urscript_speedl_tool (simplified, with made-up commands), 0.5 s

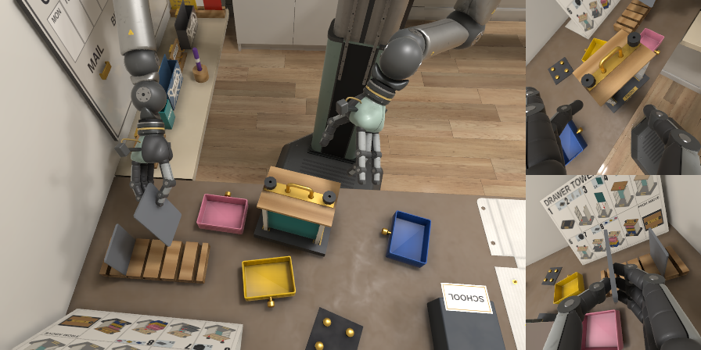R -271 685 344, 3 57 -82, -93 32 19, 0, tips 0 -9 144, 23 6 147, 0 7 147, -23 8 146. L 151 639 428, -43 81 -39, -44 19 88, 89, tips 0 54 145, 23 -102 130, 0 -53 147, -23 -102 129. Base. Camera 1661, -3 86 51, 100 3 0

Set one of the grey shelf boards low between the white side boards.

right: speedl(in_tool([-0.070, -0.142, -0.179, 0.30, 0.10, 0.44]), a=5)
right: rq_move(255)
right: set_thumb([0.000, 0.000, 0.000])
right: set_index([0.000, 0.000, 0.000])
right: set_middle([0.000, 0.000, 0.000])
right: set_ring([0.000, 0.000, 0.000])
left: speedl(in_tool([0.000, 0.000, 0.000, 0.00, 0.00, 0.00]), a=5)
left: rq_move(73)
left: set_thumb([0.000, 0.000, 0.000])
left: set_index([0.000, 0.000, 0.000])
left: set_middle([0.000, 0.000, 0.000])
left: set_ring([0.000, 0.000, 0.000])
set_base([0.000, 0.000, 0.000])
